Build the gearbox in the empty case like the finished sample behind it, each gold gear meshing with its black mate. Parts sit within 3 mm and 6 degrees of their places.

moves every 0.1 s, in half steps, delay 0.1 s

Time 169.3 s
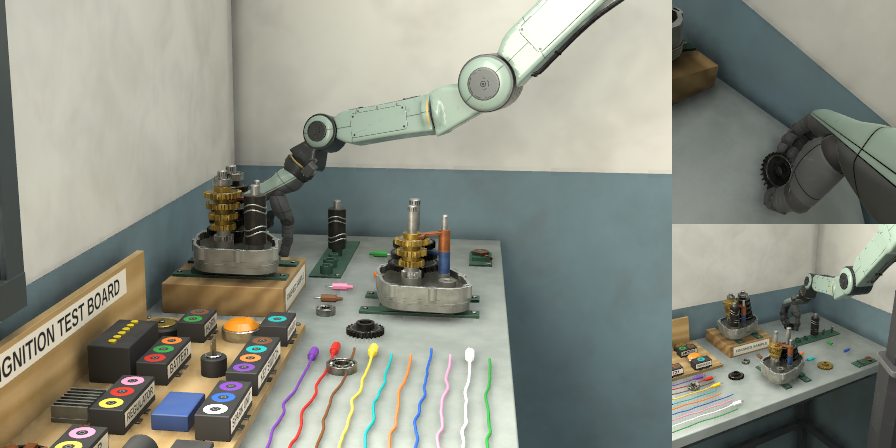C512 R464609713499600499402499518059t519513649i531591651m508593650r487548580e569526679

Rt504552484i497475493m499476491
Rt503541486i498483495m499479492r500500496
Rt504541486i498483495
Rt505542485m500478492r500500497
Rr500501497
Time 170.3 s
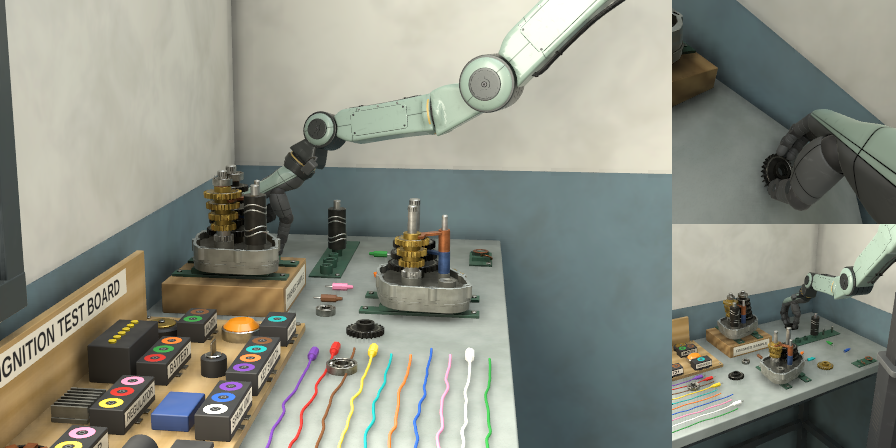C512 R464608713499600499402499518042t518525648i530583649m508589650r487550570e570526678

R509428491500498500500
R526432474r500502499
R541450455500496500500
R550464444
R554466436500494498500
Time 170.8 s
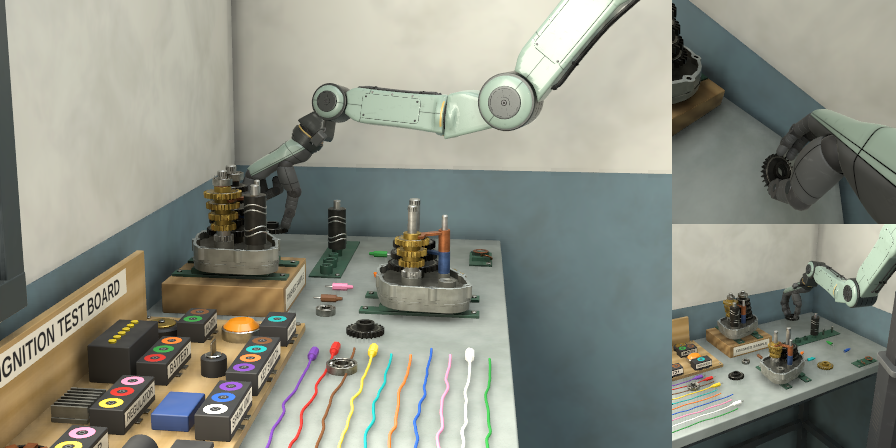C512 R469593707499600500401499516042t518525648i530583649m508589650r487552568e579535673

R559464430500494498500
R565462425500494498500
R569460423500494498500
R571460423498494498500
R569462423498494498500
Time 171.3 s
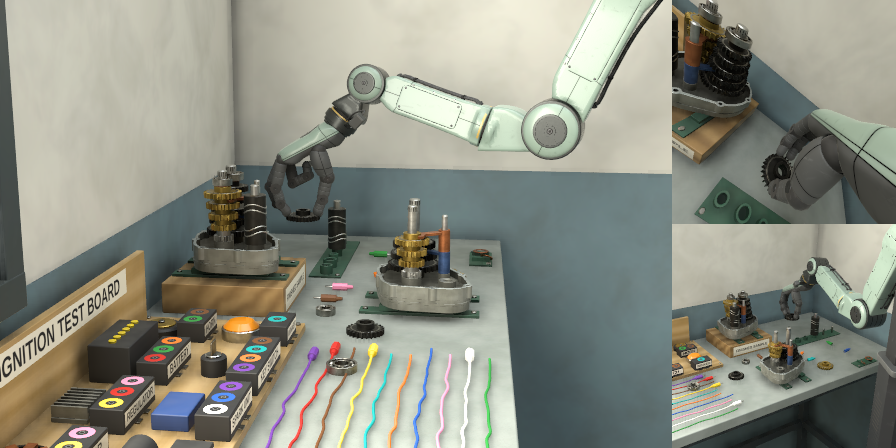C512 R486583688499600501401499512041t518525648i530583649m508589650r487552567e596545662

R569462421498492498500
R569460421500492498500
R569460421500494498500
R571460421498494498500
R571462423498494498500
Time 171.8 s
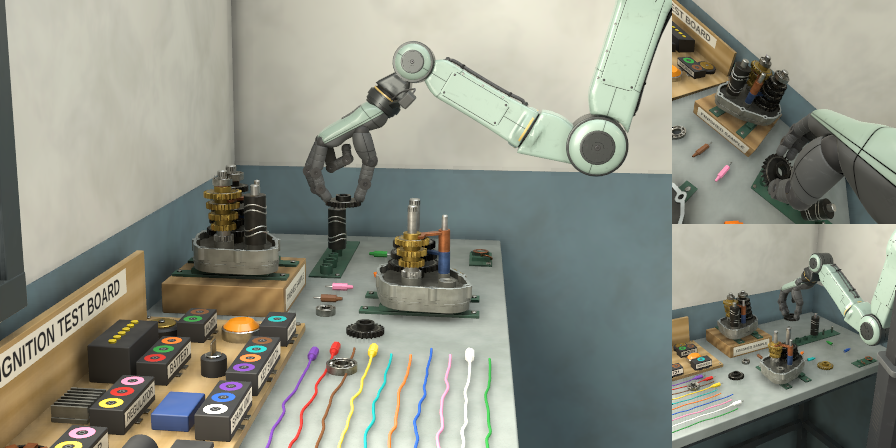C512 R505573667499600501400499506041t518525648i530583649m508589650r487552567e613551654

R569462421498494498500
R569460421498492498500
R569460421500492498500
R565466425500494498500
R558474434498494498500
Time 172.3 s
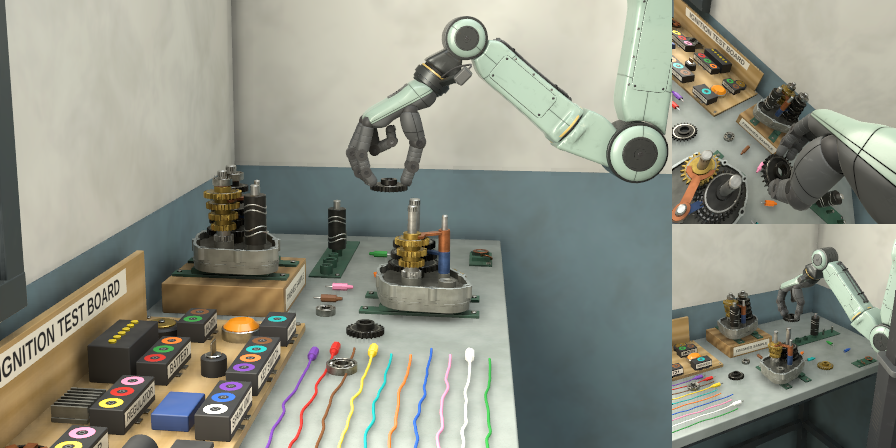C512 R524562646499600500400499500041t518525648i530583649m508589650r487552567e626552650

R537496455
R519518479
R505520492
hold
hold
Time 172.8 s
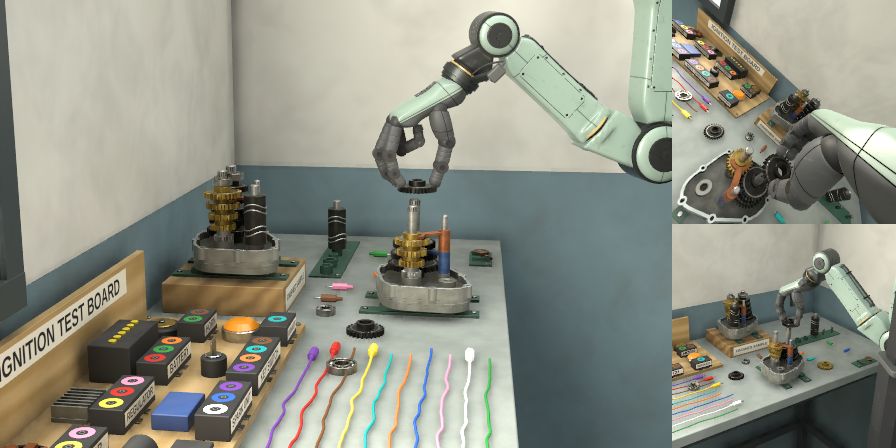C512 R533562636500600500400500498041t518525648i530583649m508589650r487552567e634553650

hold
R498502494
R495506490502498500500
R495508492
R498508498502500500500
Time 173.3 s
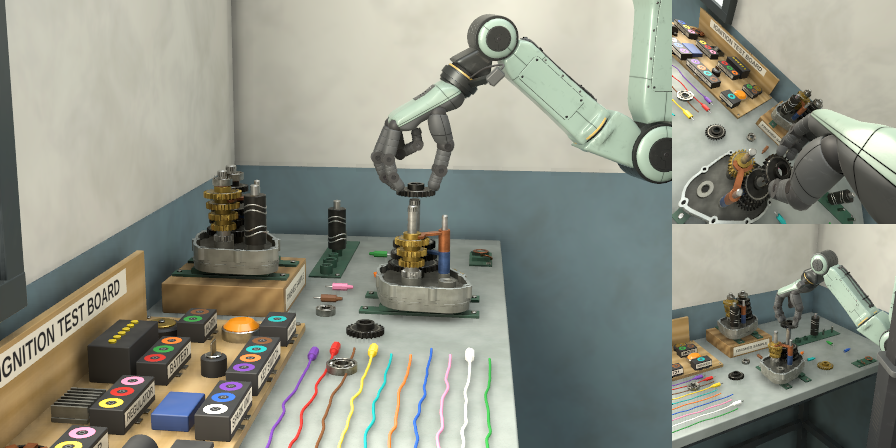C512 R532563634500600500400500497041t518525648i530583649m508589650r487552567e634553650

R500508500
R500508500
R500508500
R500508500
R500506500
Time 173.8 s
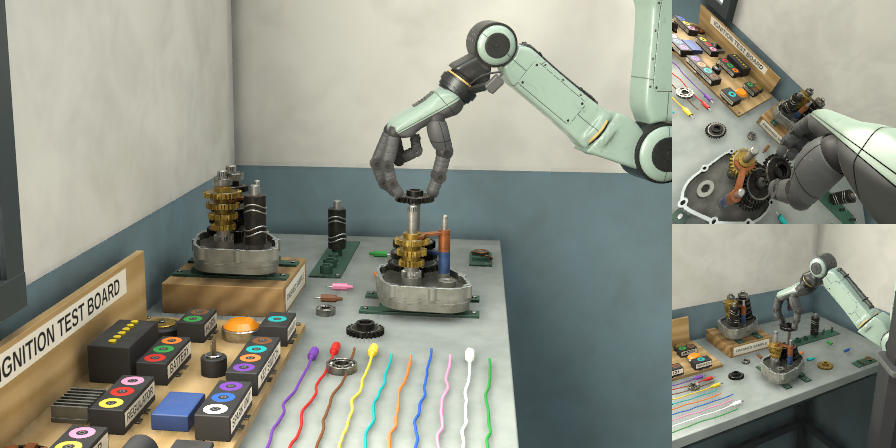C512 R532565634500600501400500497041t518525648i530583649m508589650r487552567e635553651

hold
hold
hold
R502514500
R500532500
R500546500
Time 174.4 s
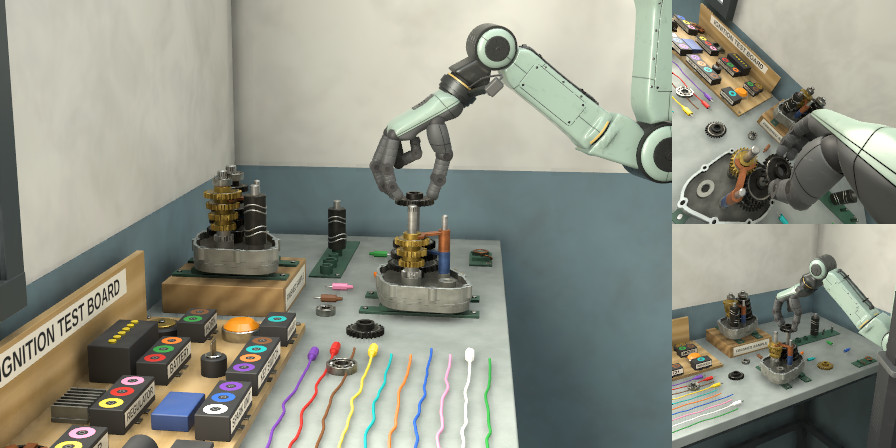C512 R532567634500600501400500497041t518525648i530583649m508589650r487552567e636553651

R500550500
R502540500500502500500
R502526500
R500514500500506500500
R500508500500508500500
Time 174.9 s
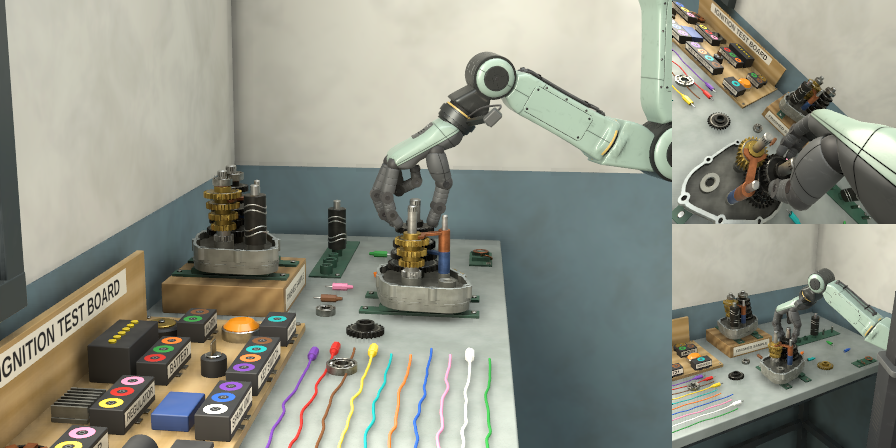C512 R532579634500600501400500498041t518525648i530583649m508589650r487552567e641552652

R500504500500506502500
hold
hold
hold
R500500500t505537488i498486496m499480493r500499501
Rt503519496i499497499m500491497r500498505
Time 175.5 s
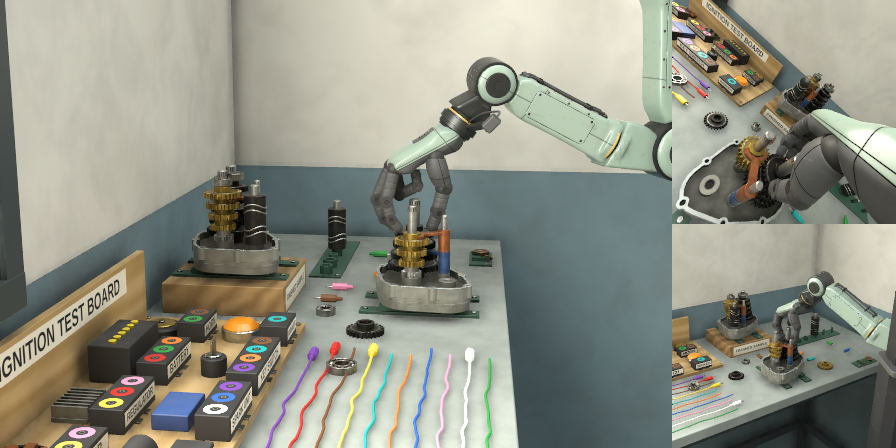C512 R532580634500600501400500502041t518525648i530583649m508589650r487552567e642552652

Rt502498500i500509501m500503499r500496509
Rt501490501i501513501m501508500r500498508
Rt501487501i501514501m501508500r500499507
Rt500487500r500500504
Rt500494500i500502500m500502500
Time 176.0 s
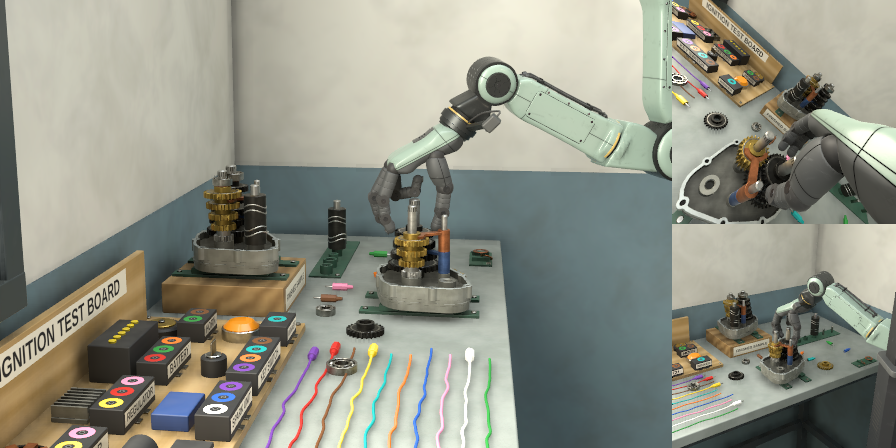C512 R532580634500600501400500502061t520516649i531597650m508597650r487549578e642552652

Rt500500499
Rt500503500
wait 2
R500484500t500498500i500502500m500502500
R500464500
R500438500m500501500
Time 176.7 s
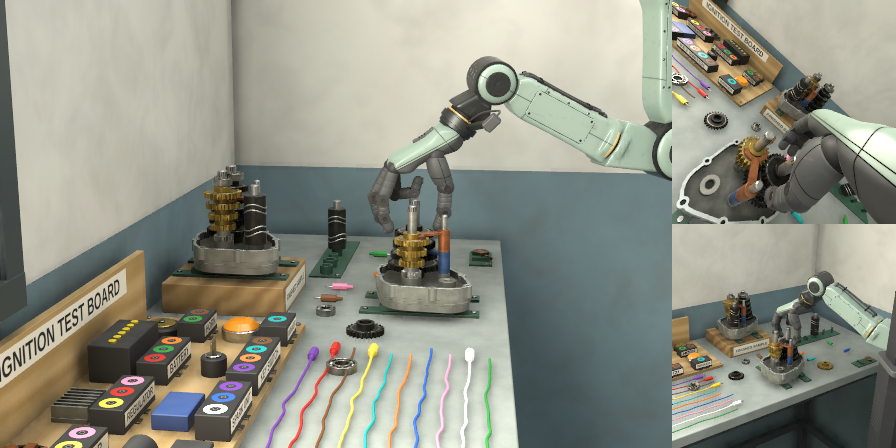C512 R532579634500600501400500502063t520515649i531598650m508598650r487549579e642552652

R502428504500498498500
R511456521500486498500
R523498543500474500500
R532532556500468500500
R534548558500466500500
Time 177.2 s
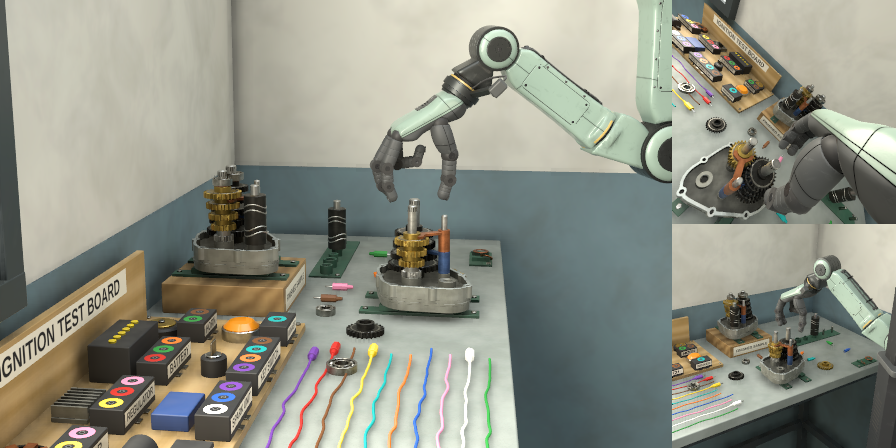C512 R534568639500600501400500492067t519513648i531599650m508599650r487549579e639552651

R534556558500466500500
R532558558500466500500
R532558558500464500500
R534558560500464500500
R534560562500464498500
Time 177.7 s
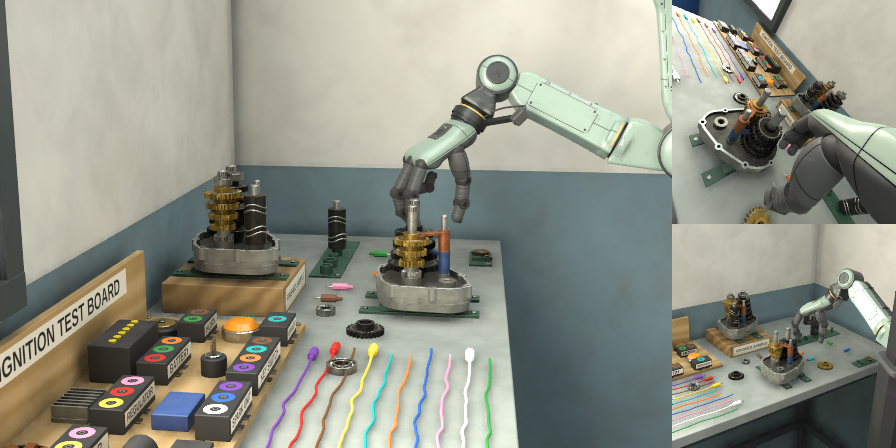C512 R544582655499600500408499460067t519513648i531599650m508599650r487549579e647551645

R534560562502464498500
R525560546502472500500
R514558527502482500500
R507538512502492498500
R502514502
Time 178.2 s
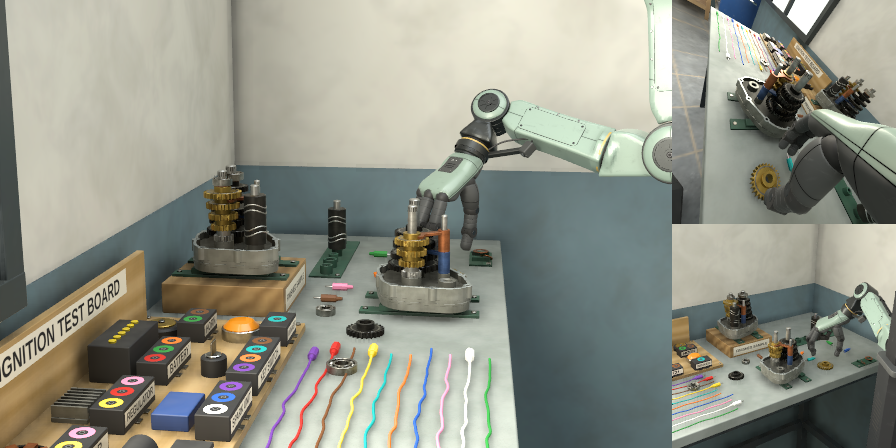C512 R551599668499600499423498436067t519513648i531599650m508599650r487549579e642552644

hold
hold
R500520504
R500542504
R500542504
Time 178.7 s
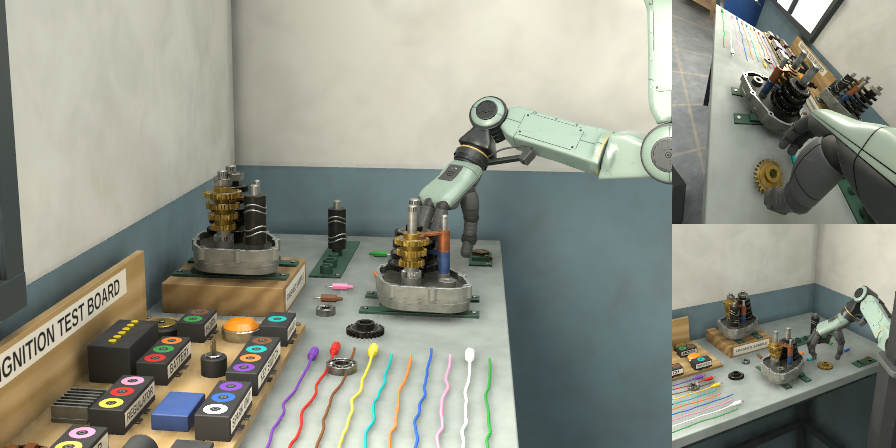C512 R552602669500600499423499436067t519513648i531599650m508599650r487549579e642552644

R500530502
R500516500
hold
hold
Rt500503500i500498500m500498500
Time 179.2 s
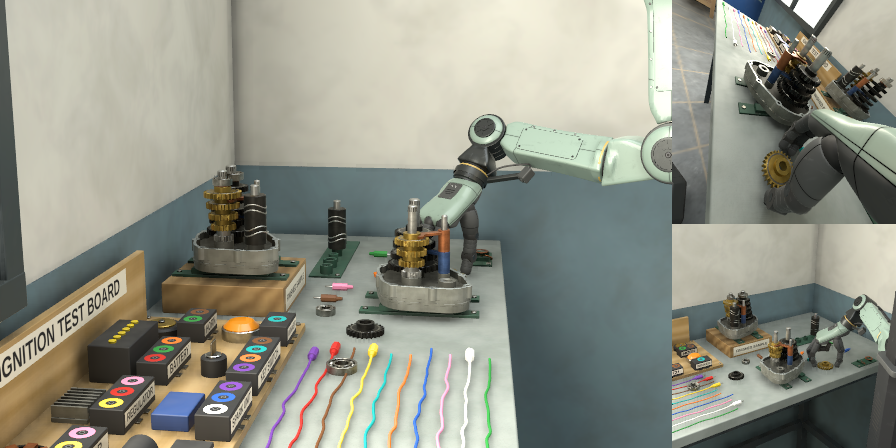C512 R552609669500600500423499436067t519513648i531599650m508599650r487549579e642552644

Rt500506500i500495500m500495500
hold
Rt500505500i500495500m500495500
Rt500499500i500495500m500495500
Rt500499500i500499500m499500500
Rt501519497i499492499m500492498r500500499
Rt503540491i498484497m499485495r500500496
Rt505552483i498476494m499477492
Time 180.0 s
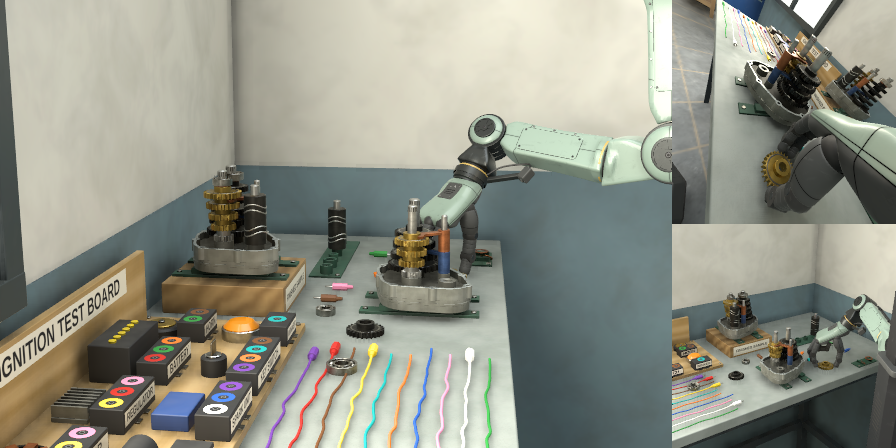C512 R551609669500600500423499436056t519517648i531593650m508592650r487549579e642552644

Rt505547484r500500496
Rt505540485i498480495m500477493r500500497
Rt506541484i498479495r500500497
Rm500478493r500501497
R502508500t506542483r500501497
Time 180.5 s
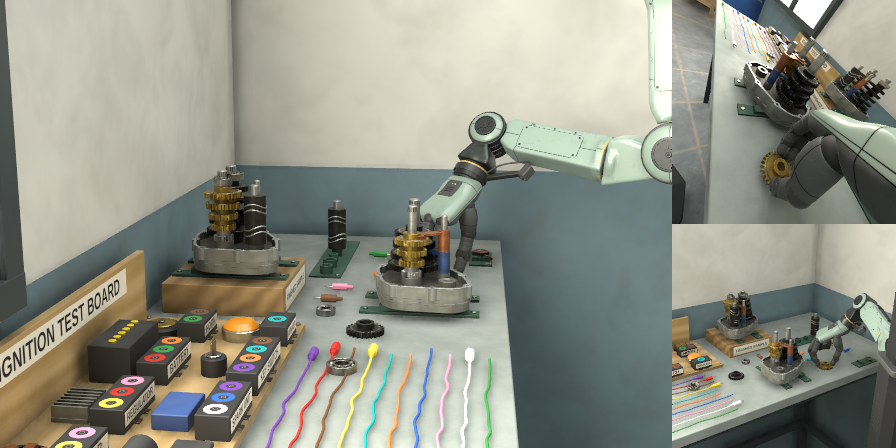C512 R551608669499600500423499436038t519529648i531586649m508588648r487549573e642552644

R502496500
R502480500r500501497
R500450500t505540485i497481495m499480493r500501497
R500424500t504535487i497483495m499482494
R500406500t504531490i498486496m500485495r500501498
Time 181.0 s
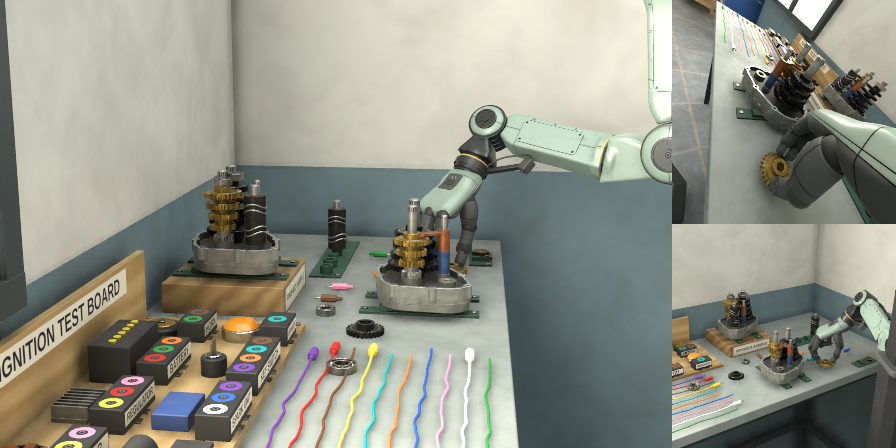C512 R552603669499600500423499436038t519529648i531585650m508587649r487550569e642552644

R500398500t504535487i498483495m500482494
R496396494500502500500t505540484i498480494m500480493
R493394484500508498500t505542483i497479494
R486404467498520498500
R479422451498528500500m499480492
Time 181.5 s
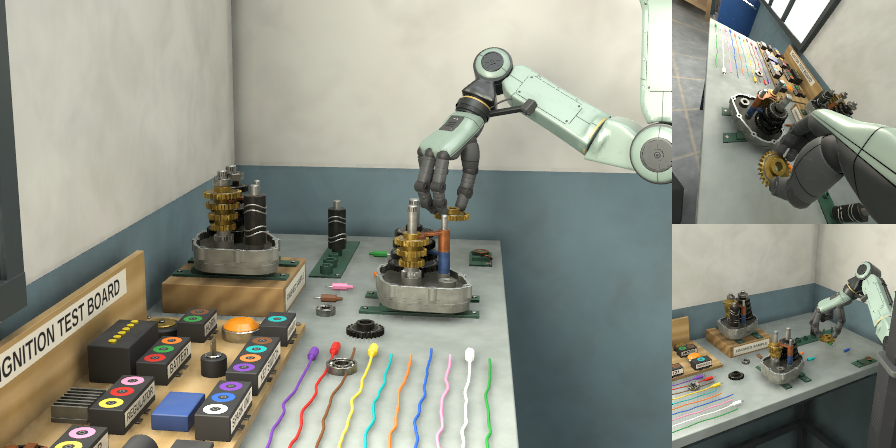C512 R551576668499600500422500438037t519529648i531586650m508586649r487551567e638552647

R476444441500532500500
R474460440500534500500
R474474442498536502500
R474484442498534502500
R476490443498534500500
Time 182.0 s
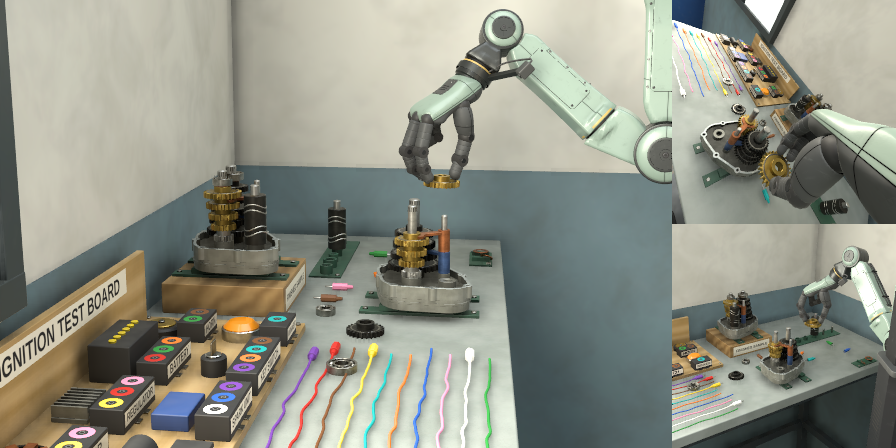C512 R544561653500600500406500465037t519529648i530586650m507586649r487551567e639552648

R476490445498532502500
R474490444498532502500
R474490442498534500500
R474490440498534500500
R474490440500534502500
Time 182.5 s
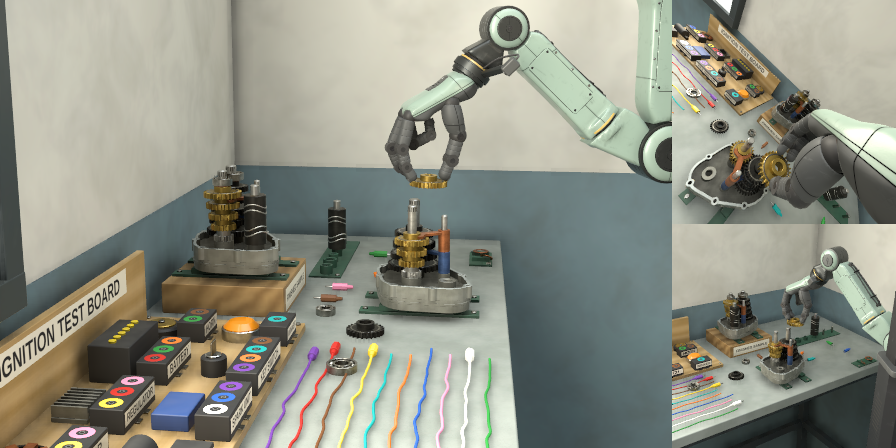C512 R537559637500600500400500496037t519529648i530586650m507586649r487551567e636553651

R474494444500534500500
R476500447498530500500
R483512461498522500500
R493522480498512500500
R497520492
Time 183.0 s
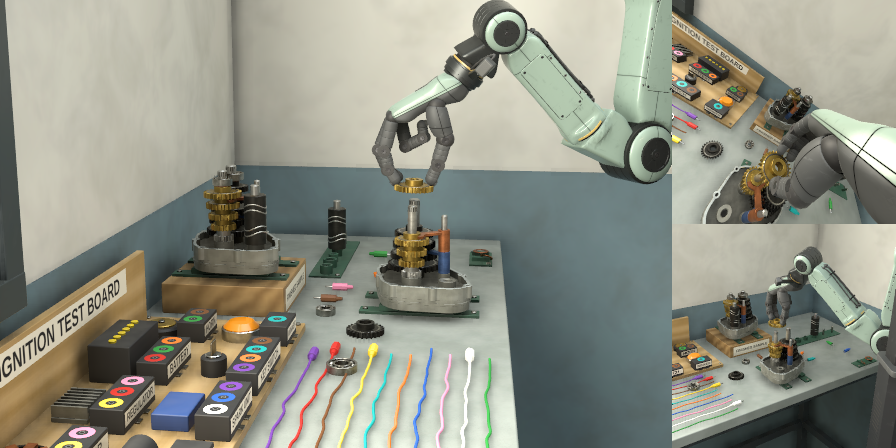C512 R531559623500600500403500525037t519529648i530586650m507586649r487551567e626552647

hold
hold
hold
hold
R500500502502496500500
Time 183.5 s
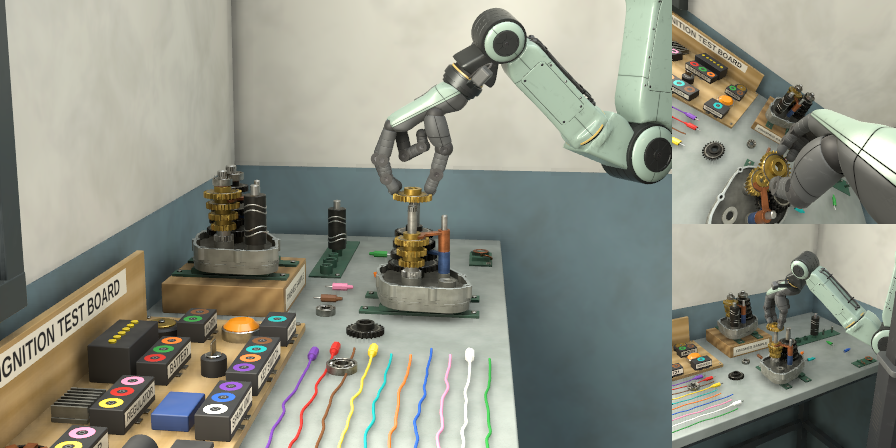C512 R531562622499600499403500526037t519529648i530586650m507586649r487551567e627552648

R500502506502492498500
R500502506502490498500
R498504504500488498500
R498506502500492498500
R500508502
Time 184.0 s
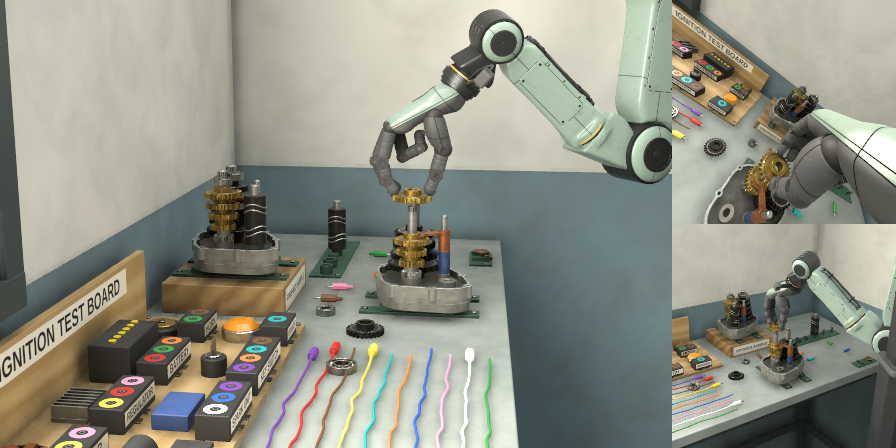C512 R530563623501600500402501519037t519529648i530586650m507586649r487551567e627552648

R502508500
R502508500
R500510500
R500510500
R500506500
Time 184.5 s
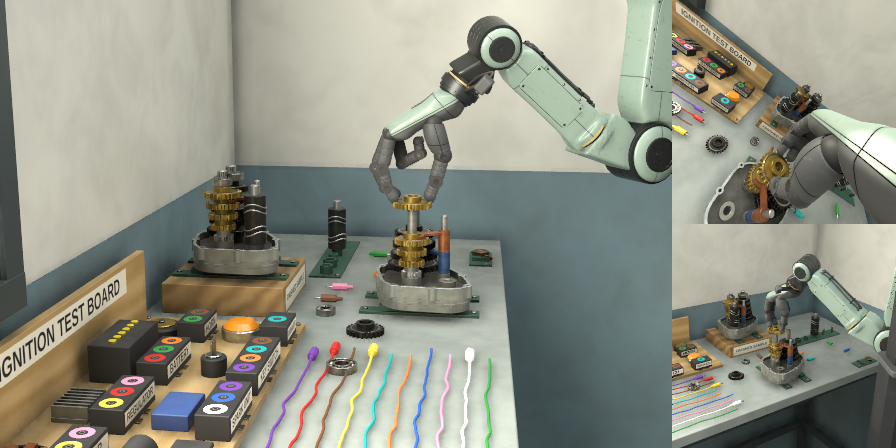C512 R531565623501600500402501518037t519529648i530586650m507586649r487551567e628553649

hold
hold
R500512500
R500526500
R502534500
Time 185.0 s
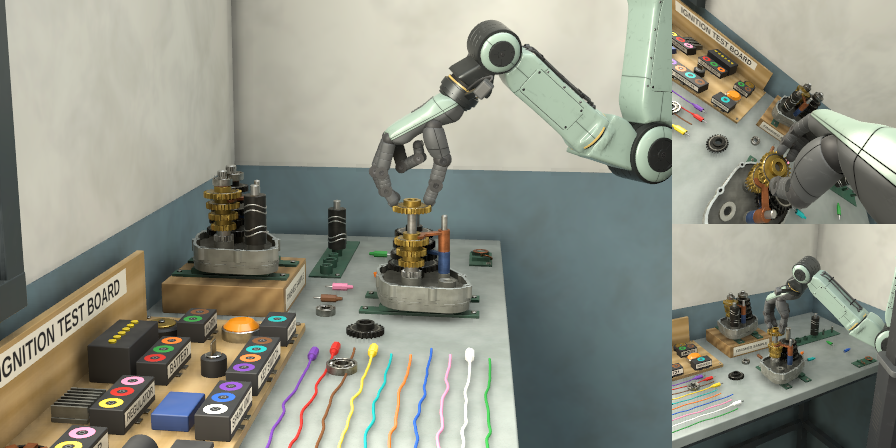C512 R530567623501600500402501518037t519529648i530586650m507586649r487551567e629553649

R502532500
R502526500
R502518500
hold
R500502500
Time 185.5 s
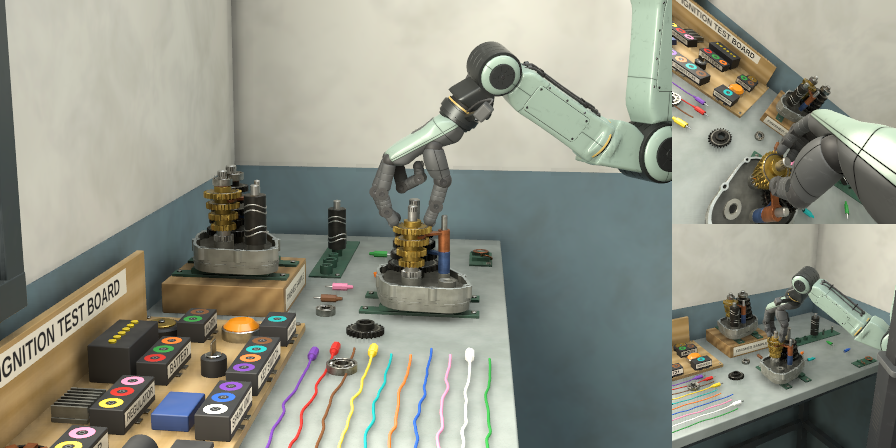C512 R531575623501600500402501518037t519529648i530586650m507586649r487551567e633553651

hold
hold
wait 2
Rt505538486i498481495m500482494r500500501
Rt503521494i499491498m501492497r500499505
Rt501498500i500504500m501505500r500498506
